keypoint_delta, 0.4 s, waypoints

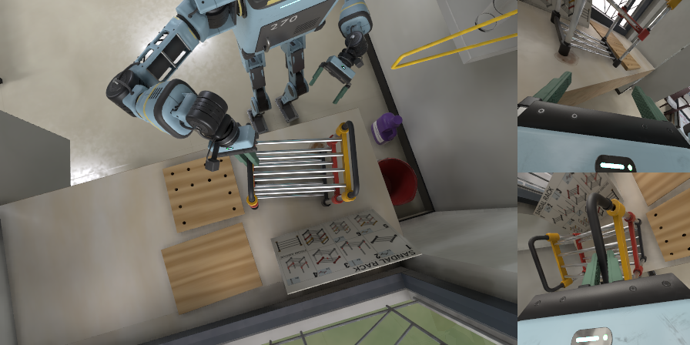R -23 777 157, 43 84 -33, -90 44 -4, 14. L 244 1078 489, -56 24 -80, -81 -37 45, 110. Base. Camera 1190, -1 99 16, 100 1 0

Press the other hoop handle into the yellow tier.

R500521500488506499512493500 L500500500 B500500500
